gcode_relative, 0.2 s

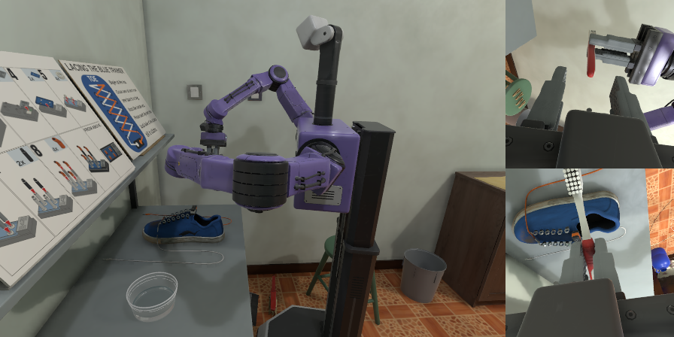R 451 -41 250, -1 34 -94, -100 -4 0, 13. L 446 79 285, 3 -94 -34, 1 -34 94, 50. Base. Camera 150 930 567, 13 -94 -31, -99 -15 2

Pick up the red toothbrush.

T1 G91 G1 X0.0 Y0.0 Z0.0 A0.0 B0.0 C0.0 S0.3
M100 (base) 0.0 0.0 5.1
